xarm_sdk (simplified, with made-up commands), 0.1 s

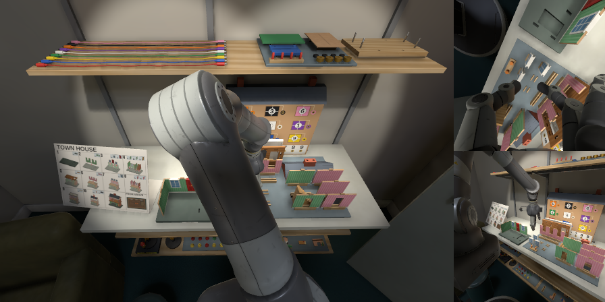R 514 -112 188, 7 -1 -100, 98 19 6, 32, tips 0 -29 175, 30 122 159, 0 26 178, -30 123 159. Base. Camera 19 133 890, 68 -21 -70, -30 -96 0
arm.set_servo_cartesian([514.3, -112.1, 187.8, 176.3, 1.5, 101.2])
arm.set_gripper_position(177)
arm.move_thumb(0.0, -28.9, 175.2)
arm.move_index(30.3, 122.5, 159.0)
arm.move_middle(0.0, 26.2, 177.8)
arm.move_ring(-30.3, 122.8, 158.7)
base.move(0.0, 0.0, 0.0)

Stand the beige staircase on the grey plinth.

arm.set_servo_cartesian([505.0, -143.4, 186.2, 176.6, 1.6, 110.0])
arm.set_gripper_position(178)
arm.move_thumb(0.0, -28.4, 175.1)
arm.move_index(30.3, 125.7, 155.8)
arm.move_middle(0.0, 26.3, 177.8)
arm.move_ring(-30.3, 125.2, 156.4)
base.move(-0.1, 0.0, 0.0)
